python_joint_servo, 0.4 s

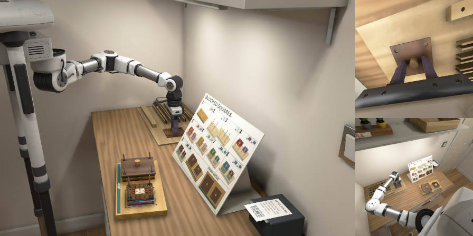R joints -36 91 101 99 91 79 134, 744 -117 30, 0 0 -100, 29 96 0, 40. Torso joints 648. Base. Camera -34 -1385 702, 49 78 -38, 85 -53 0
arm.servo_j([-0.625, 1.580, 1.768, 1.727, 1.596, 1.371, 2.337])
arm.gripper.move(0.040)
torso.move(0.648)
base.move(0.000, 0.000, 0.000)

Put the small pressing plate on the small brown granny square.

arm.servo_j([-0.618, 1.583, 1.775, 1.727, 1.603, 1.373, 2.329])
arm.gripper.move(0.000)
